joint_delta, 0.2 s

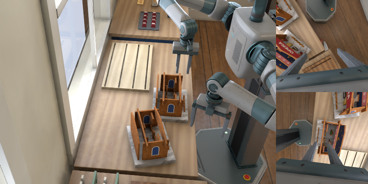R joints 108 13 -94 123 -75 80 31, 406 28 262, 0 0 -100, 97 -23 0, 44. L joints 101 84 -87 130 -80 100 -79, 399 446 257, 0 0 -100, -81 58 0, 128. Torso joints 723. Base. Camera 878 1407 1343, -13 -75 -65, -99 15 3

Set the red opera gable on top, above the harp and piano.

R531505529482550521480500 L500499500499501501500500 B500500500
